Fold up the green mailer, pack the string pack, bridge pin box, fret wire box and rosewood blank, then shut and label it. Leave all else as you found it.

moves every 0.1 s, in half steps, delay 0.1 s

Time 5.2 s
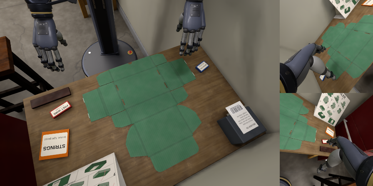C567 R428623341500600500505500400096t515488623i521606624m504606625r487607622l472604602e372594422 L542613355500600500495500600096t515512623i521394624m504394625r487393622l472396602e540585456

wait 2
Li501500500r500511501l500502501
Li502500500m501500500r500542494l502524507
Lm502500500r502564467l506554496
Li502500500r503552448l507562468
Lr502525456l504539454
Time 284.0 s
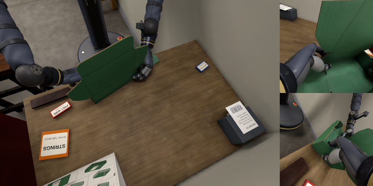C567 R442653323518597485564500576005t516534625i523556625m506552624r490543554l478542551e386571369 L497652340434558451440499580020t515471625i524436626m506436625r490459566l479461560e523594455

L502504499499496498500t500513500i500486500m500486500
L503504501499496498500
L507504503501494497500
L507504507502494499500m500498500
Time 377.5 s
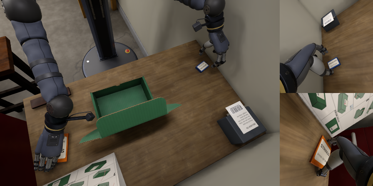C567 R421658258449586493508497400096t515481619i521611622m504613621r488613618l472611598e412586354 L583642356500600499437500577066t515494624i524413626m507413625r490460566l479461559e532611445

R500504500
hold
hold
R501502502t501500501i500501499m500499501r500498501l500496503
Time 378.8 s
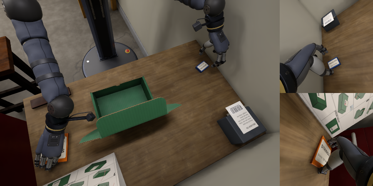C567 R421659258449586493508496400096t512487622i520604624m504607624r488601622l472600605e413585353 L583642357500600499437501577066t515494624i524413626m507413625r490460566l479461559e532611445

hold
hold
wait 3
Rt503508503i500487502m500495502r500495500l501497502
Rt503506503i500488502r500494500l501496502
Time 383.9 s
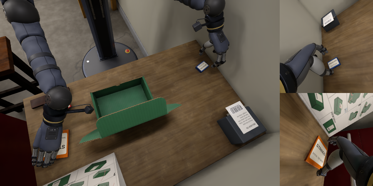C567 R420654262447584489512495401096t515481619i521613620m504613622r488613618l472610598e404595360 L583642356500600499437500577066t515494624i524413626m507413625r490460566l479461559e532611445

R502514499
R500518500
R501520502
R501514502
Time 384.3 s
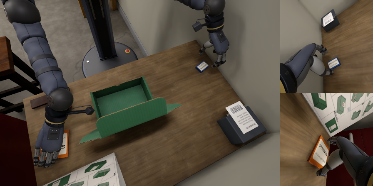C567 R420657262447584489512495401096t515481619i521613620m504613622r488613618l472610598e405594359 L583642356500600499437501577066t515494624i524413626m507413625r490460566l479461559e532611445

R500506500
hold
hold
Rt501500501
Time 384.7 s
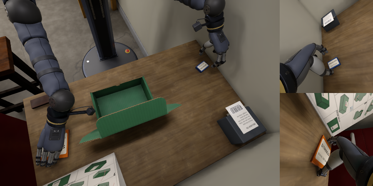C567 R420659262447584489512495401096t514481619i521613620m504613622r488613618l472610598e406593359 L583642356500600499437501577066t515494624i524413626m507413625r490460566l479461559e532611445

R498504501
R498506501t502501501
Rt503501500
hold
R499506498t504502500
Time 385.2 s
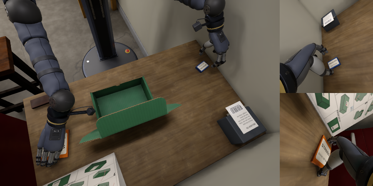C567 R420659262447584489512495401096t513480619i521613620m504613622r488613618l472610598e406593359 L583642357500600499437501577066t515494624i524413626m507413625r490460566l479461559e532611445

hold
R498506501t505503501
hold
R497506499t506503501
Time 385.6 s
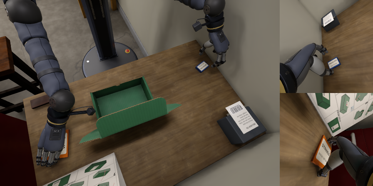C567 R420659262447584489512495401096t513481619i521613620m504613622r488613618l472610598e407593358 L583642357500600499437501577066t515494624i524413626m507413625r490460566l479461559e532611445

Rt507502501
hold
Rt507503502
R499502498500500500500t504506504i500494504m500494503r500495503l500495504
R499500498498500501500t503511505r500490504
R502498499494502499500t501506503i500494503l500495504
R500498500t501506502i500495502m500495501r500496502l500496503
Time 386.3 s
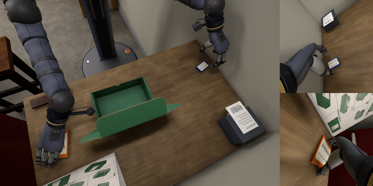C567 R420659262446584490513496401096t514483621i521609623m504609624r488609620l472607600e407593358 L583642356500600499437501577066t515494624i524413626m507413625r490460566l479461559e532611445

R497498499t502504502i500496502m500495501r500498500
Rt502505502r500499500l500498501
R499500498t501501500i500501499m500499500r500496500l500497502
Rt501505501i500499500m500499500
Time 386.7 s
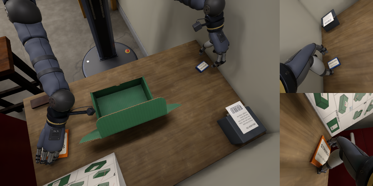C567 R420658262447584489512494401096t514486622i521605625m504603625r488603622l472603603e406593359 L583642356500600499437500577066t515494624i524413626m507413625r490460566l479461559e532611445

Rt501506502
Rt501507502m500498500r500498500l500498501
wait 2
R497502499t500505502
R494502499501498502500t500504502m500501500
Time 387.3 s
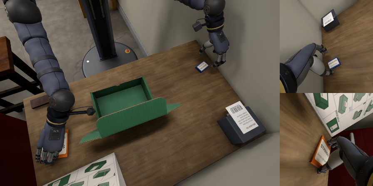C567 R420658262447584489512494401096t514487622i521603625m504601625r488600622l472599605e406593359 L583642357500600499437501577066t515494624i524413626m507413625r490460566l479461559e532611445

R489502498501494502500t500503501i501501500
R483502497500492500500t501506502
R481500496499492498500t501507502i501500500m500499500
R478500496500492500500i500497501r500499500
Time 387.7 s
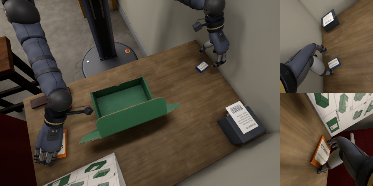C567 R418658261447584487515494401096t514487623i521605625m504602625r488600622l472599605e404594359 L583642356500600499437500577066t515494624i524413626m507413625r490460566l479461559e532611445

R474502494500490500500i499495501
R473502492500486500500i499494502m500497500r500497500l500498501
R468502493500486500500i500495502
R465500492500484500500t500503501m500498500
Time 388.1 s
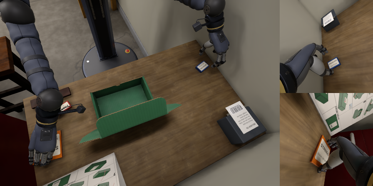C567 R413658260448584483523495403096t514489623i521605624m504601625r488598622l472599605e398596361 L583642356500600499437500577066t515494624i524413626m507413625r490460566l479461559e532611445

R463500492500484500500i500496501
R460502491500484500500t500503501
R465502492500484500500t500507502i500496501
R481502496t500509503m500499500
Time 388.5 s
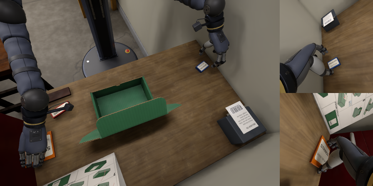C567 R406658258450583477535494406096t514487623i521603625m504599625r488597622l472597606e389597362 L583642356500600499437500577066t515494624i524413626m507413625r490460566l479461559e532611445

R494502499
R500502500500500500500
Rt501508502
Rt501505502i500499501
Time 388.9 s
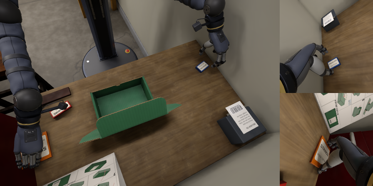C567 R403658257451583474539494408096t513487623i521603625m504598625r488597622l472597606e386597363 L583642357500600499437501577066t515494624i524413626m507413625r490460566l479461559e532611445

Rt500501500i500500501
Rt500499500i500501500m500501500r500501500l500501500
Rt500497499i500501499m500503500r500503500l500502499
Rt500496499i500503499m500505500r500504500l500503498
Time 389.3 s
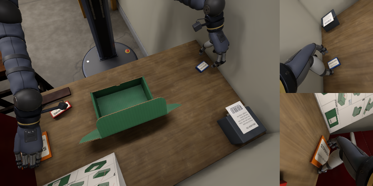C567 R403658257451583474538494408096t513487622i521604625m504598625r488597622l472597606e386597363 L583642356500600499437501577066t515494624i524413626m507413625r490460566l479461559e532611445

Rt500495498i500505498m500508500r500508500l500506497
Rt501493495i500509495m500513495r500515496l500510494
Rt502496497i500506497m500511496l500510494
Rt501499499i500507496
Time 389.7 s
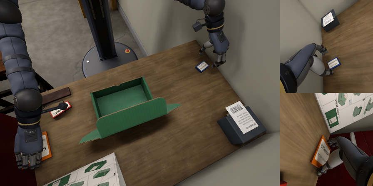C567 R403658257451583474538494408096t514480620i521609623m504607625r488606621l472602604e386597362 L583642356500600499437500577066t515494624i524413626m507413625r490460566l479461559e532611445

Rt503502501
Rt501501501l500504497
Rt500500499
Rt499500499i501505497l499504497
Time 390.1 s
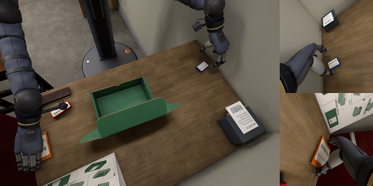C567 R403658257451583474538494408096t516480620i521611622m504614621r488614618l473606601e386597362 L583642356500600499437500577066t515494624i524413626m507413625r490460566l479461559e532611445

hold
hold
hold
Rl499504497
hold
hold
Rl499503497
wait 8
R497500499
R491500497
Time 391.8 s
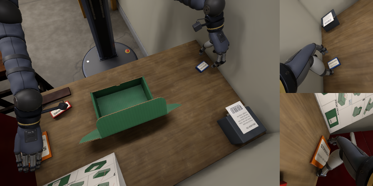C567 R403658257451583474538494408096t515480619i521612621m504614621r488614618l472609599e386597362 L583642356500600499437500577066t515494624i524413626m507413625r490460566l479461559e532611445

R480500492
R472500488
R469500487
R476500490
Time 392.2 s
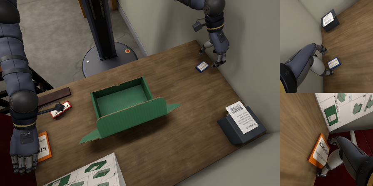C567 R399658256451583474538494408096t515480619i521612621m504614621r488614618l472609599e385596362 L583642356500600499437500577066t515494624i524413626m507413625r490460566l479461559e532611445

R485502493
R493506497
R500508500t500505503i500489504m500493503r500494503l500492505
R501508502t500510505i500492503m500491503r500490504l500494504
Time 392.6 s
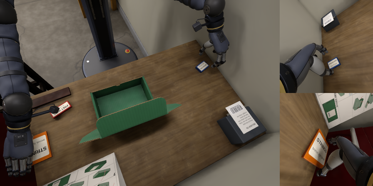C567 R396659254451583474539494408096t515480619i521612621m504614621r488614618l472609599e385595360 L583642356500600499437501577066t515494624i524413626m507413625r490460566l479461559e532611445

R500506500t500504501i500493502m500498500l500495503
Rt500508502i500497501m500501499
Rt501509502
Rt500510503i501495502m500499501r500498500l499501500
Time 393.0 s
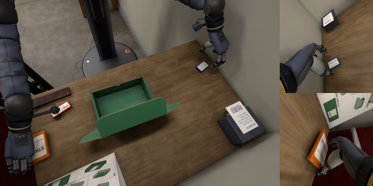C567 R396660254451583474538494408096t515483620i520603625m504609623r488604622l473600604e385595360 L583642357500600499437501577066t515494624i524413626m507413625r490460566l479461559e532611445

hold
Rt500506502
Ri500493502
hold
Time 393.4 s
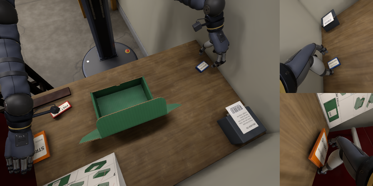C567 R396660254451583474538494408096t514486622i521605624m504608624r488602622l472601604e385595360 L583642356500600499437501577066t515494624i524413626m507413625r490460566l479461559e532611445

hold
hold
hold
hold
R500496500t502505501i500492503
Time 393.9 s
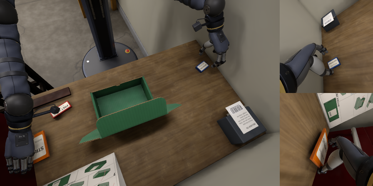C567 R396660254451583474538494408096t514487622i520605624m504608624r488602622l472601604e385595360 L583642357500600499437501577066t515494624i524413626m507413625r490460566l479461559e532611445

R500492500
R500490500
R500488500
R501488502
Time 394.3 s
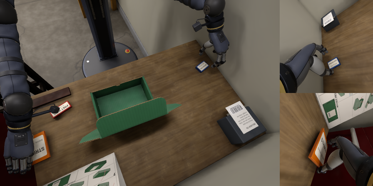C567 R396659254451583474539494408096t516488622i520603625m504608624r488602622l472601604e384595361 L583642356500600499437500577066t515494624i524413626m507413625r490460566l479461559e532611445

R504488502t499505501i501493502m500498501r500498500l500499501
R515486507t499505501i501500500r499500500l500501500
R525486512
R529488514t500500501i500507498m500495501r500501500
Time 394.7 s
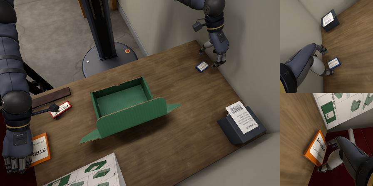C567 R397656255451583474538494408093t515493623i521595627m504607624r488601622l472601604e383596362 L583642356500600499437500577066t515494624i524413626m507413625r490460566l479461559e532611445

R518492509i500507498
hold
Rt500499500
R500500500t500501500i500504499m500499500r500498500l500502499
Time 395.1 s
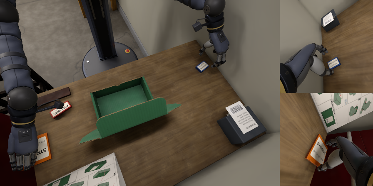C567 R401654257451583474538494408093t515493624i521599626m504602625r488602622l472602604e384597363 L583642356500600499437500577066t515494624i524413626m507413625r490460566l479461559e532611445

R517496500504500495500t500511500i500495499m500491500r500490500l501496502
R539490500511498488500t500513500i500493499m500488500r500488500l501494503
R546486500515498483500t500512500i500491499m500488500r500488500l501493503
R540488499515498480500t500512500i500491499m500488500r500488500l500492503
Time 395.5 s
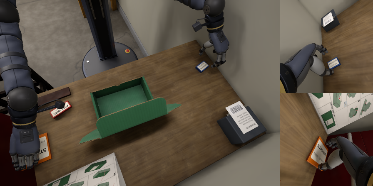C567 R405654257455586477539496408078t515501624i521594626m504595625r488594622l472599605e385596362 L583642356500600499437501577066t515494624i524413626m507413625r490460566l479461559e532611445

R527492496514500478500t500513500i500488500m500488500r500488500l500493503
R509496496514500478500t500506500i500487500m500489500r500490500l500489502
R497500495515500475500t500504500i500495500m500495500r500495500
R488502494514500471500t500502500i500495500m500496500r500497500l500492500
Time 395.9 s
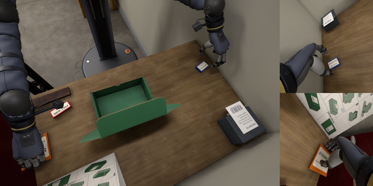C567 R412652257469594487539500408051t515515624i521581625m504580626r488580622l473589609e388593358 L583642356500600499437500577066t515494624i524413626m507413625r490460566l479461559e532611445

R485504493511500470500r500499500l500495500
R484506494511500473500t500503500i500496500l500496500
R487506495507500478500t500499500i500499500l500499500
R491506497504500485500t500501500l500499500
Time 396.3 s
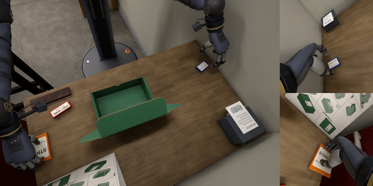C567 R410653256489599496539501408045t515517624i521576625m504576626r488577622l473580609e386590355 L583642356500600499437501577066t515494624i524413626m507413625r490460566l479461559e532611445

R494508499503500491500
R496508498503500493500
R497510499504500495500
R497510499
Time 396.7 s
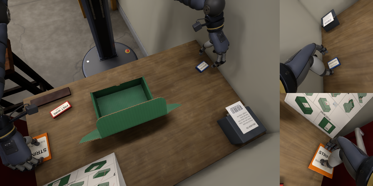C567 R409655255498600499539500408044t515517624i521576625m504576626r488577622l473579609e386587353 L583642356500600499437501577066t515494624i524413626m507413625r490460566l479461559e532611445

R497508499
R498506501
Rm499501500
Rt499500500
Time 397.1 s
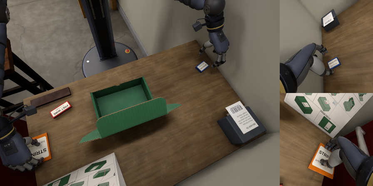C567 R409656255500600500539500408044t515517624i521576625m504576625r488577622l473579609e387586352 L583642357500600499437501577066t515494624i524413626m507413625r490460566l479461559e532611445

R499506503500500500500
R508506509i501501500m500501500
R523506516500502500500
R533506523
R537506525
